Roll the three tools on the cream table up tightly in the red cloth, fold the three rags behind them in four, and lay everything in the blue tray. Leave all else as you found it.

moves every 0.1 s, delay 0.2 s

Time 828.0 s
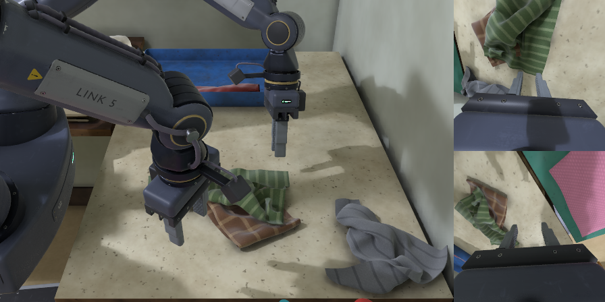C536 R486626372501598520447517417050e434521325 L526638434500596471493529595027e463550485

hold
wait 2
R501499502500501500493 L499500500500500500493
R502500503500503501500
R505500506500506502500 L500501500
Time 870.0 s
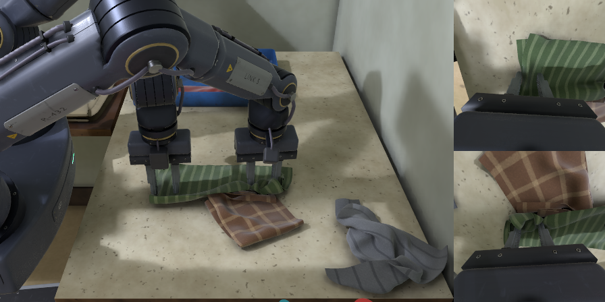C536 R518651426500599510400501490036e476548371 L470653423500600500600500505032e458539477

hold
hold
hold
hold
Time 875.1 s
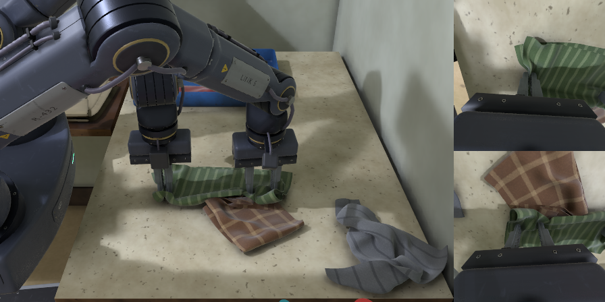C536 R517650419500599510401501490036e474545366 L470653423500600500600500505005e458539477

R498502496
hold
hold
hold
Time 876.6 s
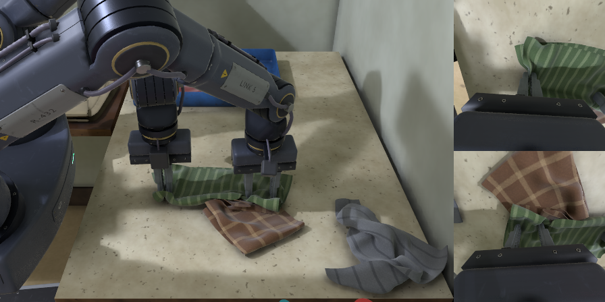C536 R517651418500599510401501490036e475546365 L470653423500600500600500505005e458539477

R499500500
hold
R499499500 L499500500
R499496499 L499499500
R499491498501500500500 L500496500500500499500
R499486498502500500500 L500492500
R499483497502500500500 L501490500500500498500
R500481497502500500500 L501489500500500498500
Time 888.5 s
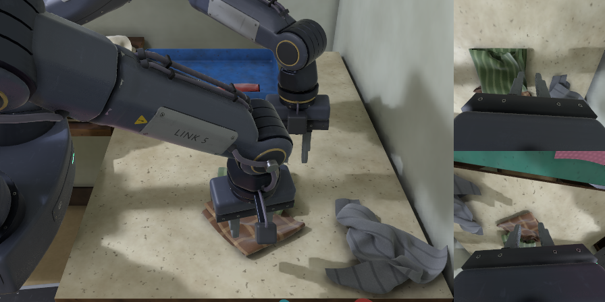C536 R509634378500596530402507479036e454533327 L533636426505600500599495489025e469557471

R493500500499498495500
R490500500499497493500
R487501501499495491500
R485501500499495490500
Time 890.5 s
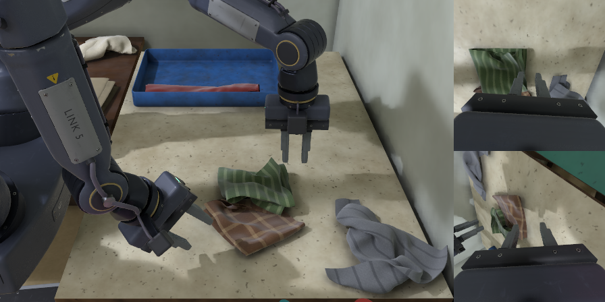C536 R488642384552577536436564457044e449519355 L533636426505600500599495489025e469557471

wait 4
R499499501
R499499502
hold
R499500501
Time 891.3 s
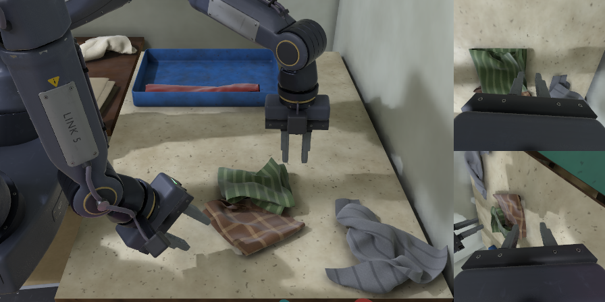C536 R488642384553577537437564457044e450519355 L533636426505600500599495489025e469557471

hold
hold
hold
L497500500
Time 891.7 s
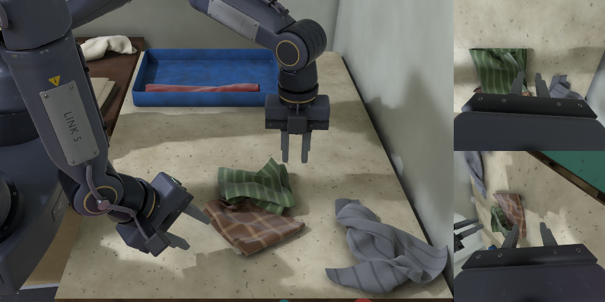C536 R488642385553577537437564457044e450520355 L533636426505600500599495489025e469557471

L494501500500500501500
L491502501
L488503501500499502500
L486504501500499502500
L486505500500500502500
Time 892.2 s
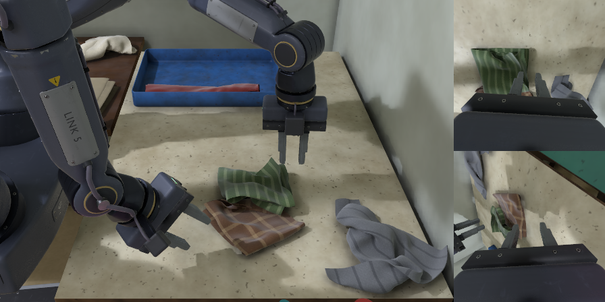C536 R488642384553577537437564457044e450520355 L531637426504600500599496489025e468556472

L487506500499500502500
L488509501e501504507
L490511502500500501500
L492514502
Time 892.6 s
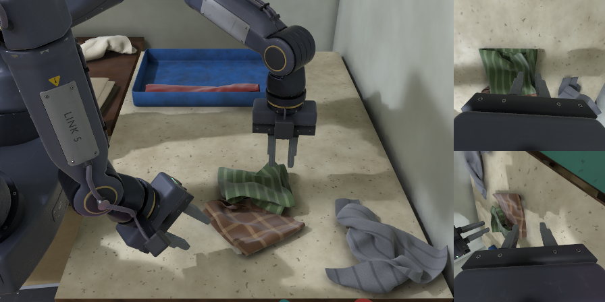C536 R488642384553577537437564457044e450520355 L526639426501600500599499490025e468556474

L494515502
L494515504
L495514506
L498511508
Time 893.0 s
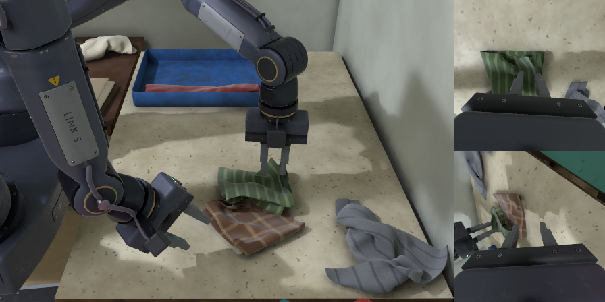C536 R488642384553577537437564457044e450520355 L523645427500600500599500490025e469558476

L501508511
L502505513
L503503514
L504501515
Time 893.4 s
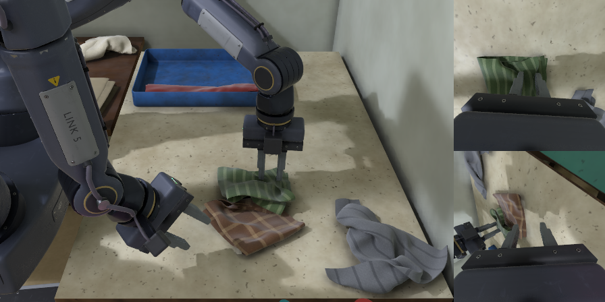C536 R488642384553577537437564457044e450520355 L523650430500600500599500490024e469559478

L504500516
L502498515
L501496513
L500493510500500499500
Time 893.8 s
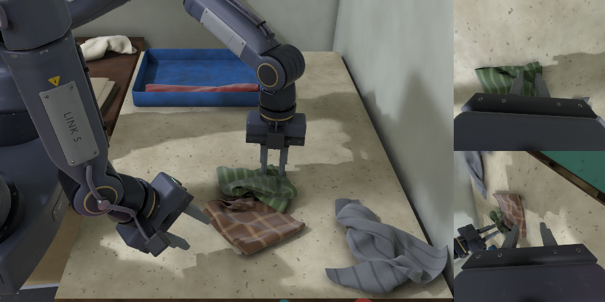C536 R488642385553577537437564457044e450520355 L525650436500600500599500490025e468559482

L498490508500500498500
L496488506500500497500
L494486504500500496500
L493485503500500496500
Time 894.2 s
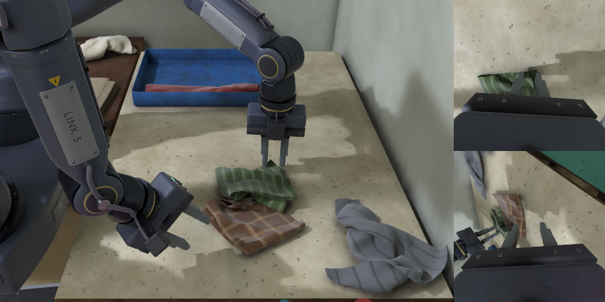C536 R488642385553577537437564457044e450520355 L524648440502600500599498490025e466556485

L493484503500500497500
L494486503500500497500
L495487503500500497500
L496489502e495494506
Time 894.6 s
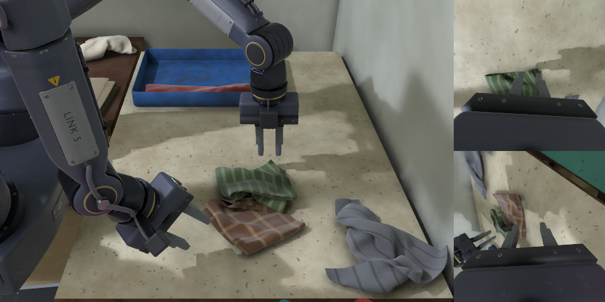C536 R488642385553577537437564457044e450520355 L522642442507600500599493490025e462550487

L496493501500500499500
L498496501
hold
L499499500
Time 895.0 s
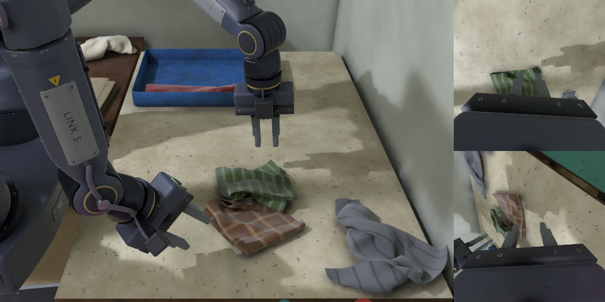C536 R488642385553577537437564457044e450520355 L521638442510599500599490490025e461547489

hold
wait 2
L497499500500500499523
L493498499500500497500
L488496498500500495500
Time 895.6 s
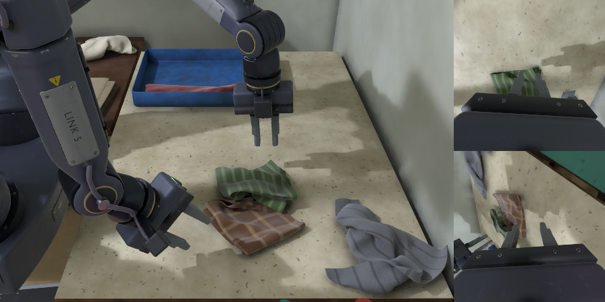C536 R488642385553577537437564457044e450520355 L521638442510599500599490489025e460547489

L483494497500499493500
L479493496500499491500
L477493495500500490500
L476493495500500490500
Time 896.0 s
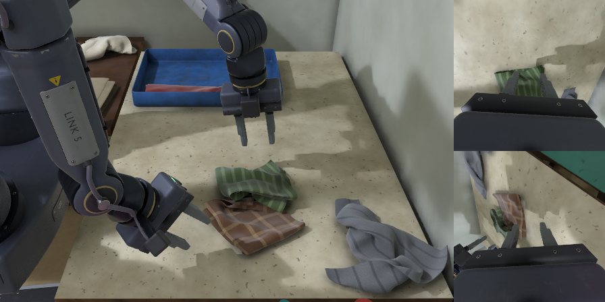C536 R488642385553577537437564457044e450520355 L515636441520598500598480490048e455540490

L475493495499499490500
L475494494499499490500
L477496494500499490500
L479501492500499490500e490487488
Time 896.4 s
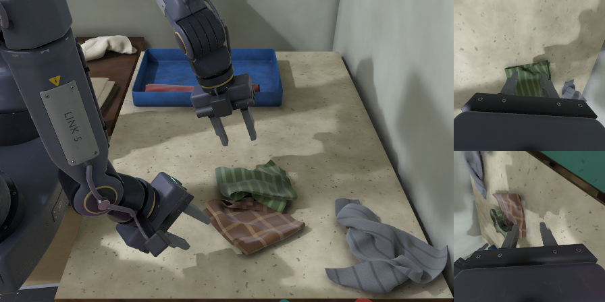C536 R488642385553577537437564457044e450520355 L505634439534594500594466491048e447530488

L480504491500499490500e495491487
L481508491499499490500
L482509490499499489500
L482512490500499489500
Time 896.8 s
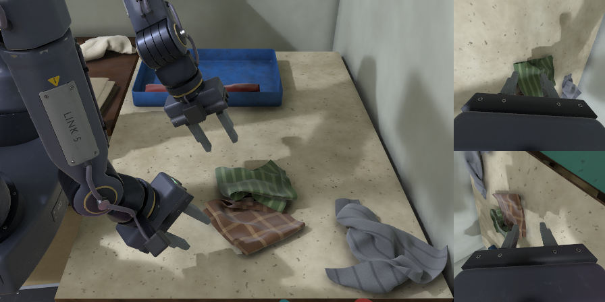C536 R488642385553577537437564457044e450520355 L497635436547588500588453493048e444526483

L483511489500499490500
L485509490499499491500
L487507491499500492500
L489505494499500493500
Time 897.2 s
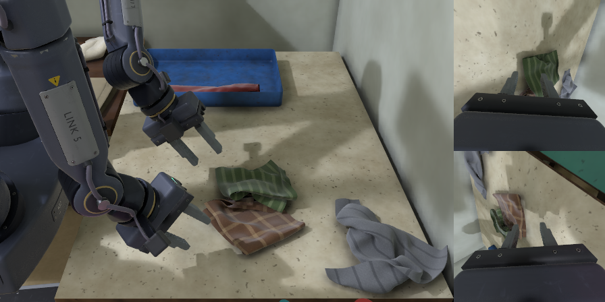C536 R488642385553577537437564457044e450520355 L490640431559580500580441494048e449529477

L493503496
L496501498500499498500
L499500500
L499500501500500500500
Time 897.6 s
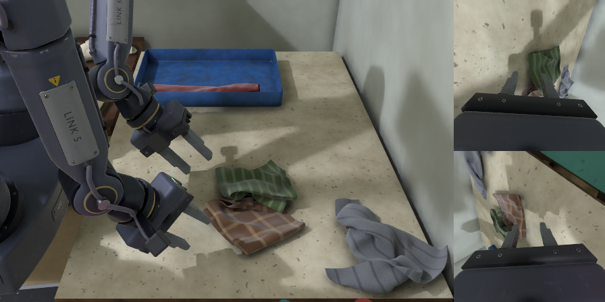C536 R488642385553577537437564457044e450520355 L487641429564576499576436495048e453532474

hold
hold
R500499501500500501500 L500499500500500501497
R502499502500500502500 L502499500499500503500
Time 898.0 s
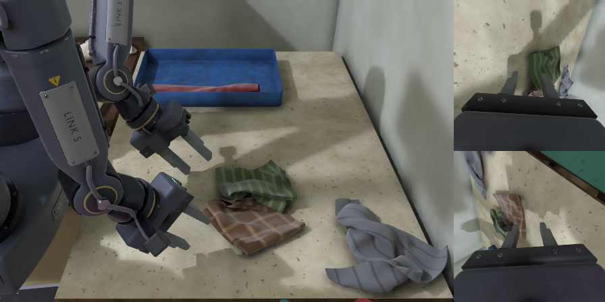C536 R488642385553577537437564457044e450520355 L487642430564576499576436495048e453532474

R504499504499500504500 L504499500499499505507
R506498506498499506500 L506498501498499508500
R507497508498499508500 L507497500498499510500
R508497509498499509500 L509497500497498512500
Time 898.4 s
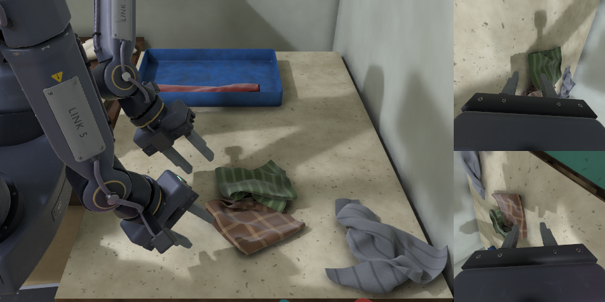C536 R490642386548580536434560456044e449519355 L489641430559581499581441496045e451530475

R509497509497500509500 L509497499497498512500
R509497508497500509500 L509497500497499512500
R508498509497499510500 L508498500497499512500
R508499507497499510500 L508499499497499512500
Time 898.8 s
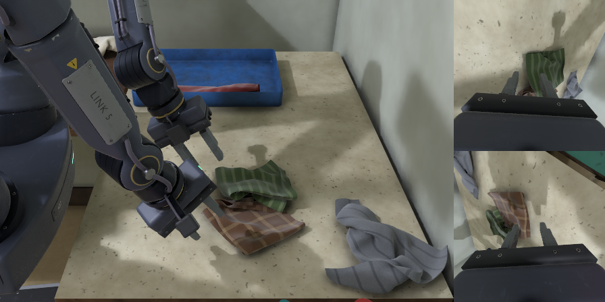C536 R494641390537587533427549453044e447519350 L493640430544590497590456500045e448528478

R508501507496500510500 L507501499498499512500
R507503507496500511500 L506504500498499511500
R506505507495500511500 L504506500498499511500
R506506506495500511500 L504507500498499511500
